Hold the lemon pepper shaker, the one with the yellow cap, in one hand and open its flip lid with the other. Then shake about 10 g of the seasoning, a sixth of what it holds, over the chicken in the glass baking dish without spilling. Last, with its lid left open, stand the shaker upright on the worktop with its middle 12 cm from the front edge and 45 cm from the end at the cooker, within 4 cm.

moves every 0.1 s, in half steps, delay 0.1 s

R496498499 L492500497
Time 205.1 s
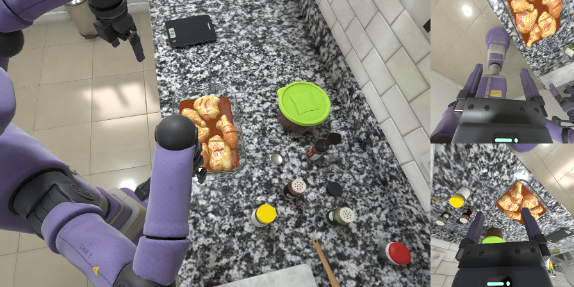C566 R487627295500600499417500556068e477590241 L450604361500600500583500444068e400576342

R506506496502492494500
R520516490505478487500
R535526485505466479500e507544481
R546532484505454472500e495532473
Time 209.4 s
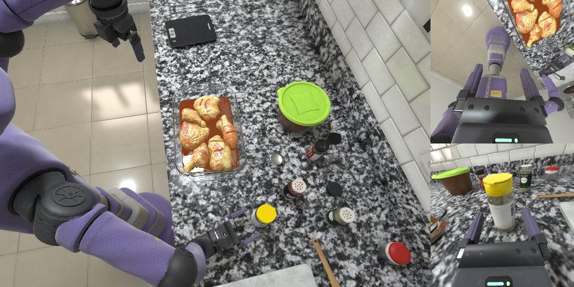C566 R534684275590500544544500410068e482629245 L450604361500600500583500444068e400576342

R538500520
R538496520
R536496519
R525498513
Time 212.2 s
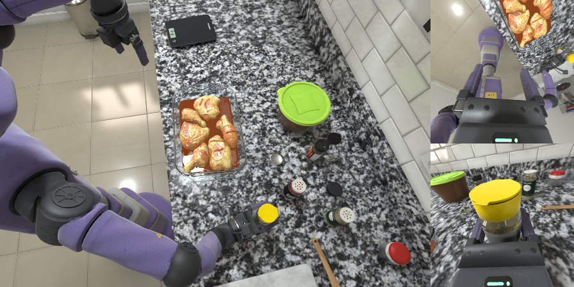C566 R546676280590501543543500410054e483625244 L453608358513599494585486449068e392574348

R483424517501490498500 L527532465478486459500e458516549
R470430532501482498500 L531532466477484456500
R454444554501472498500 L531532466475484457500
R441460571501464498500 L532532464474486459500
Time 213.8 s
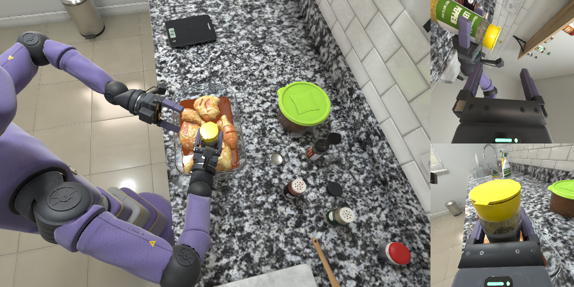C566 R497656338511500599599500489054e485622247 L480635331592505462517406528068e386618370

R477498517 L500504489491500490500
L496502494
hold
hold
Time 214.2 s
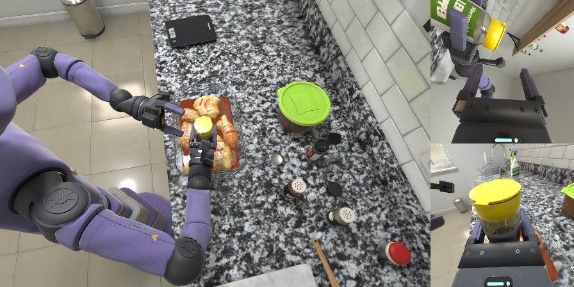C566 R494656340506500600600500494054e485622248 L481636330593500462513406532068e386624369

hold
hold
L493496495
L491494495
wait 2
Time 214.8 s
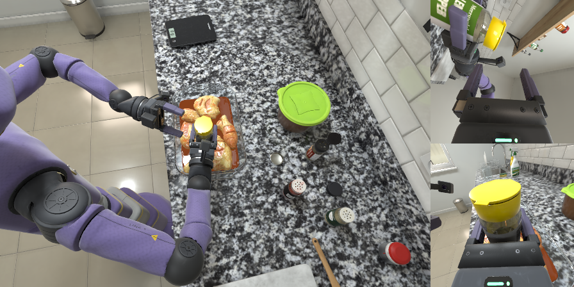C566 R495656340506500600600500494054e486622248 L480636330593500462513406532068e386623369

L499498496
L513498494501500498500
L529496491
L543496487
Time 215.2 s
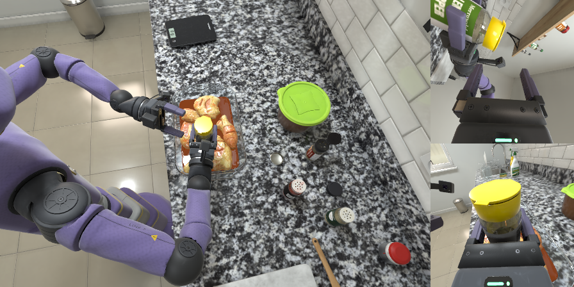C566 R494656340506500600600500494054e486622248 L483636329593500462513406532068e389625368

L548498485
L540498489
L527496497
L512496502
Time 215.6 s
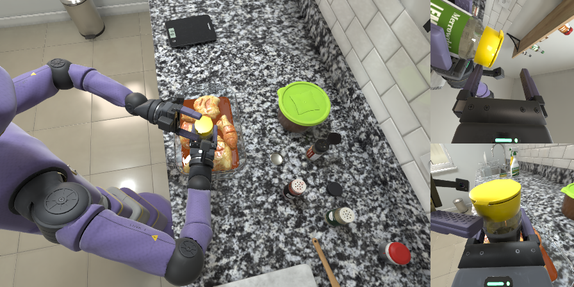C566 R495656340506500600600500494054e485622248 L494636327592500462513406531068e396632361

L501494503
R494496500 L497486501
L498480499
L497476497
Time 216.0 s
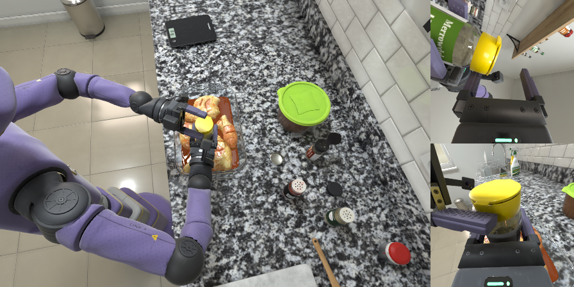C566 R495656341506501600600501494054e486622249 L495635328592500462513406532068e397633360

L496476494
L495476496
L494476498
L496474505
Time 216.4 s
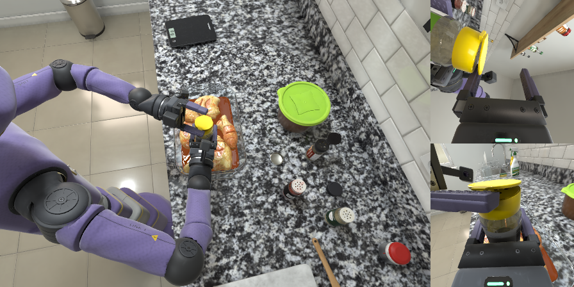C566 R495656340506500600600500494053e486622249 L496630328593500462513406532068e397626362

L500472513
L506476525
L511484536
L512494544
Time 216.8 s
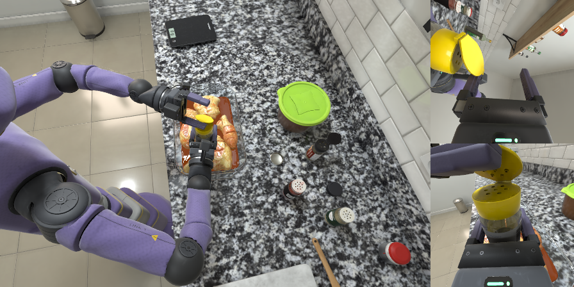C566 R495656340506500600600500494053e486622249 L498626333593500462513406531068e398633359

L512502544
L510506537
L507508528
L502508518
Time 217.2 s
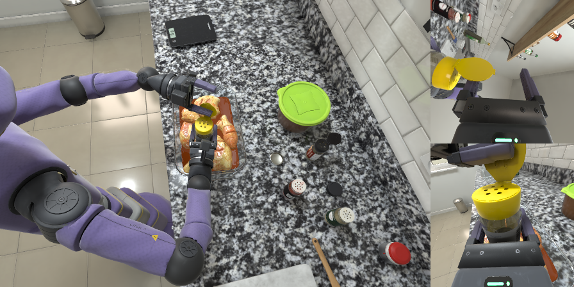C566 R495656340506500600600500494053e486622248 L501627343592500462513406532068e402636354

L499506508
L497502503
hold
hold
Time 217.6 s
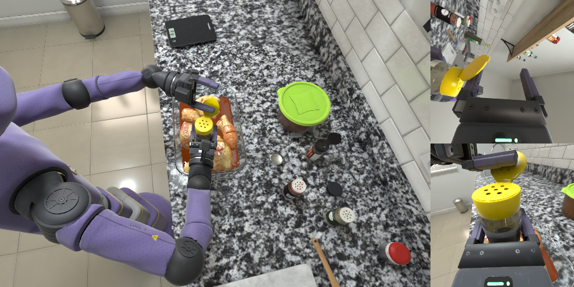C566 R495656340506500600600500494053e486622248 L502628345592499462512406532068e403637353

hold
hold
L492496497
L492496499
L494496500
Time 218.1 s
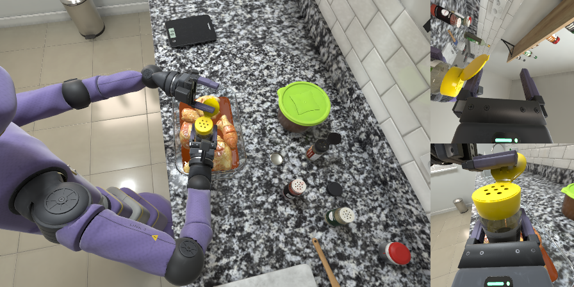C566 R495656340506500600600500494053e486622248 L502628345593500462512406532068e403637353

hold
hold
L475490504
L452484511
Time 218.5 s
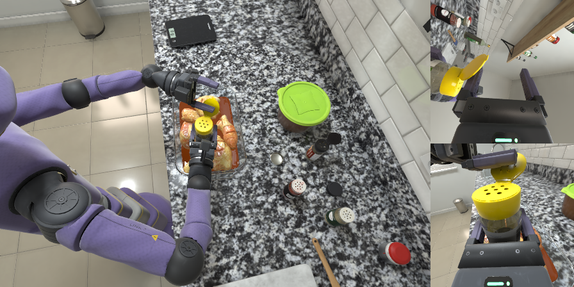C566 R495656340506500600600500494053e486622248 L501627345593500462513406532068e401637355

L427478515
R496496501501498496500 L411474513500500500500
R504496501502496477500 L399474503e411484554
R513494505504496453500 L398474494
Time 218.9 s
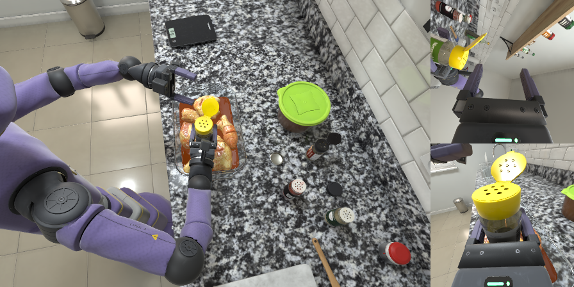C566 R495656341504499600600492496053e486622249 L483623348593500463512406532068e383635367

R519492507507494432500 L418480492
R523490506508490418500 L448488492
R529490508506490409500 L473492493
R528492510508490405500
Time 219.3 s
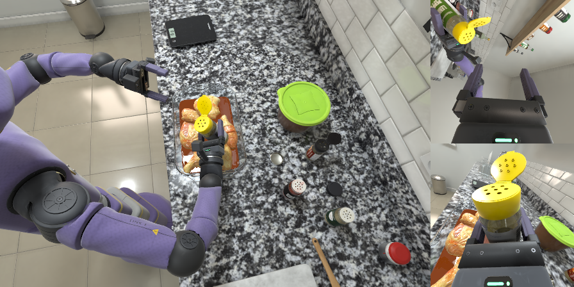C566 R501654342495494600577437500053e487623253 L471620348593500463513406532068e372632371

R528492510508488403500
R526490509509488401500
R523488508509490401500
R517484506510494404500
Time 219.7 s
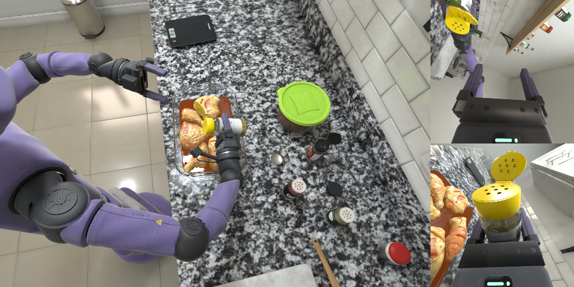C566 R508653345481496598512401498053e488625260 L471620348593500462513406532068e372632371

R504470501512496405500
R491458497517498404500
R479450495518498407500
R470444494519500409500
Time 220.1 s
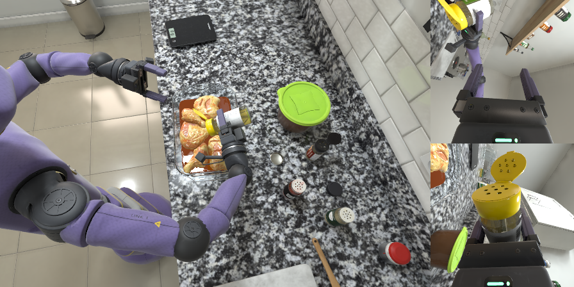C566 R507645345477500597442419487053e488622256 L471620347593500462513406532068e371632371

R471444492522500414500
R475466493518498426500
R482558498511498455500
R487628500e505548546
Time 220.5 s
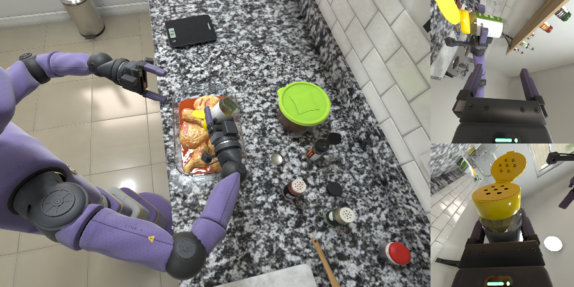C566 R502644344477500597410462478053e487621253 L470620347593500462513406532068e372632371

R491524501e504504514
R490398503498502499500
R487478502
R487594502
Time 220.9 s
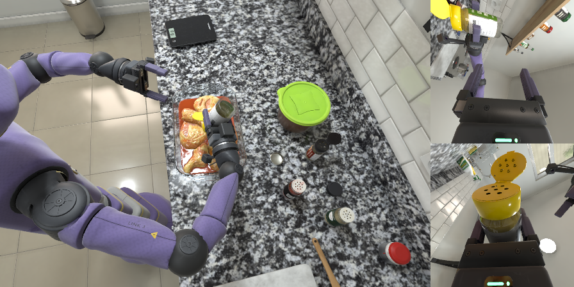C566 R501644344477500597410463479053e487621253 L470620347593500462513406532068e371632371

R493516508
R492400510
R487480508
R487596508
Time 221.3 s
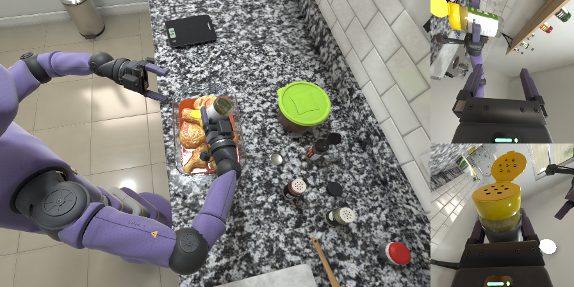C566 R500644346477500597410462479053e487621254 L470620347593500462513406532068e372632371

R491518514
R492402516
R487480512
R487596512
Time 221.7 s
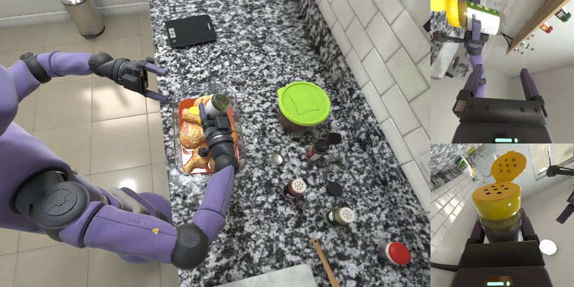C566 R498644350477500597410462479053e488622256 L470620347593500462513406532068e372632371

R492520518
R492402518
R488480515
R488598515
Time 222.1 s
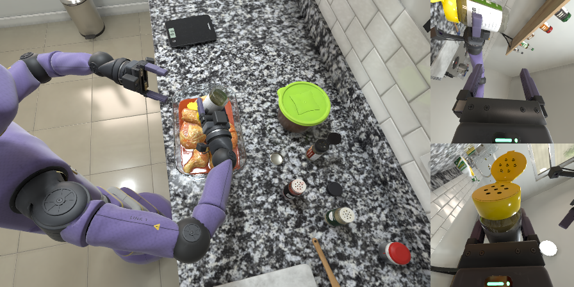C566 R497644354477500597410462479053e488623259 L470620347593500462513406532068e372632371

R493520521
R493402521
R490482518e503490520
R490598518
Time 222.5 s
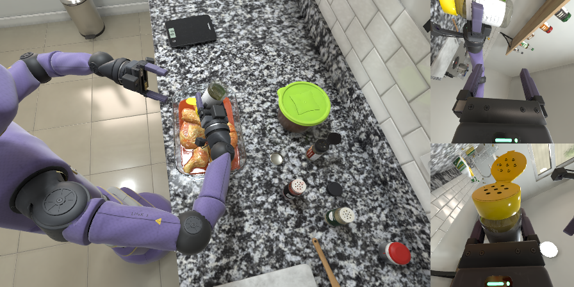C566 R496644359477500597410462479053e489623263 L470620347593500462513406532068e372632371

R493520521
R493404521
R492482516e503488522
R492598516e491546556
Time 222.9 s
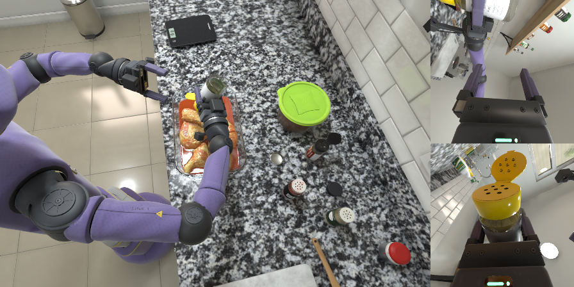C566 R495644363477500597410462479053e489623267 L470620347593500462513406532068e372632371

R495518521
R495404520
R493484514
R493598514
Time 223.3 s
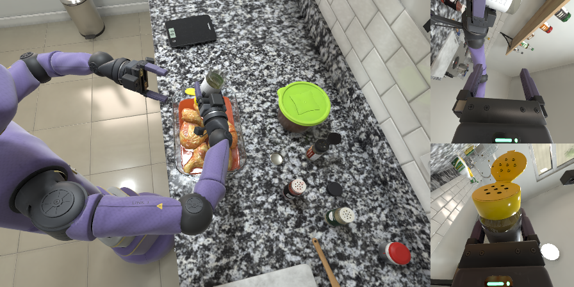C566 R495644368477500597410462479053e489624271 L470620347593500462513406532068e372632371

R496520518
R497404516
R494484511e501484522
R494598511
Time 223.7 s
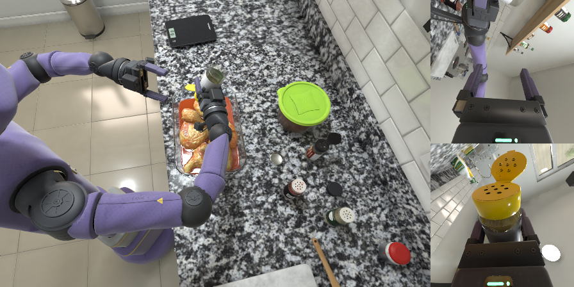C566 R495644371477500597410462479053e489623275 L470620347593500462513406532068e372632371

R497518514
R498404512
R496482505
R496598505
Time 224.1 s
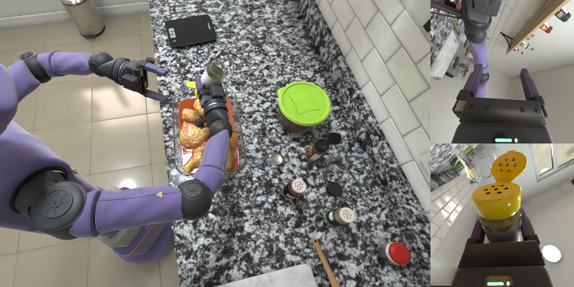C566 R495644374477500597410462479053e488623278 L470620347593500462513406532068e372632371

R499520508
R500388506
R495392496
R494458494
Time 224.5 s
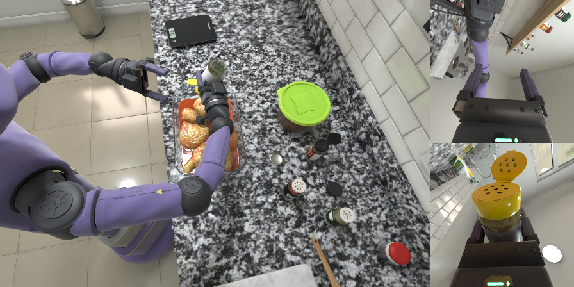C566 R496636375478500597410462479053e489619277 L471620348593500462513406532068e372632371

hold
hold
R496500501
hold
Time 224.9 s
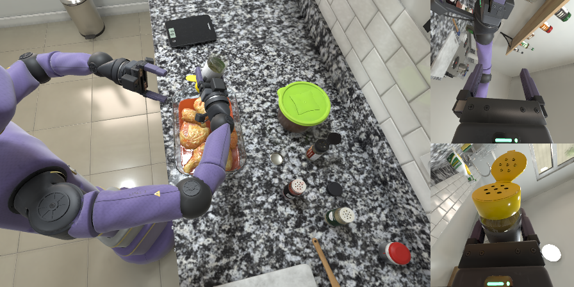C566 R496635375477500597410462479053e489619278 L471620348593500462513406532068e372632371

hold
L498498495
hold
hold
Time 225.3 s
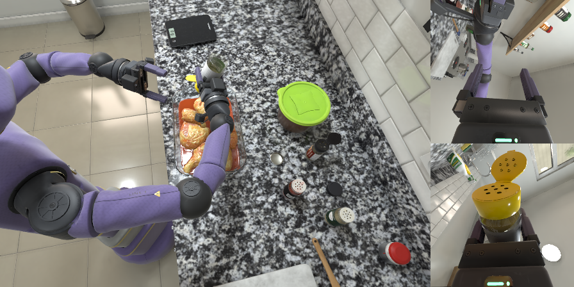C566 R496635375477500597410462479053e489619277 L471620347593500462513406532068e372632371

hold
R497588501
R499648502
R500530500 L496498499
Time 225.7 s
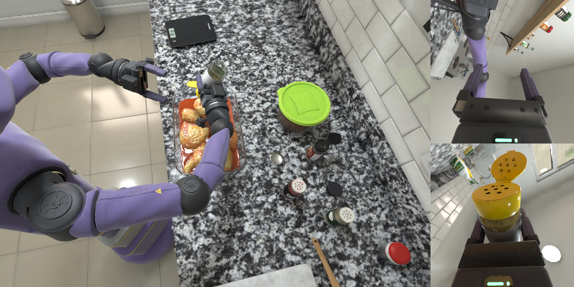C566 R496652376477499597410462478053e486628282 L471620347593500462513406532068e372632371

R501402498499502497500
R499478491
R499596491
R504518495
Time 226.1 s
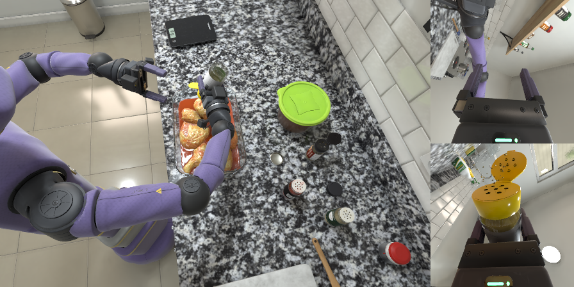C566 R497652375477500597409463479053e487628282 L470620347593500462513406531068e372632371

R502402494
R500482489e503482503
R501598485
R502516488
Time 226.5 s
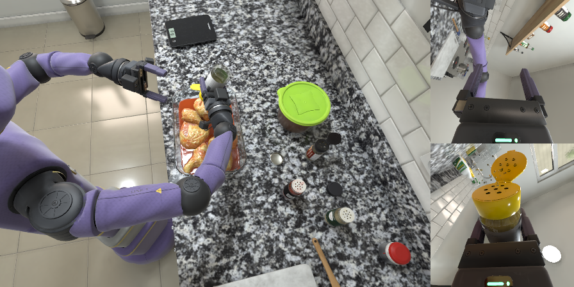C566 R499652373477500597409463479053e487627282 L470620347593500462513406531068e372632371

R502400488
R500480483
R500596481
R503518484
